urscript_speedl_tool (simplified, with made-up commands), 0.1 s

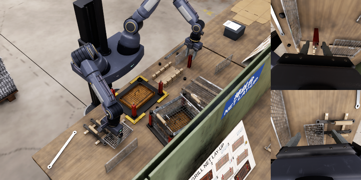R -185 1343 870, -18 98 2, -77 -15 62, 110. L 320 1321 1469, -14 98 -14, 71 0 -70, 44. Base. Camera 1430, -3 75 66, 100 4 0

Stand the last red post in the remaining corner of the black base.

right: speedl(in_tool([0.000, 0.000, 0.000, 0.00, 0.00, 0.00]), a=5)
right: rq_move(0)
left: speedl(in_tool([-0.006, -0.001, -0.002, 0.00, 0.00, 0.00]), a=5)
left: rq_move(152)
set_base([0.000, 0.000, 0.00])
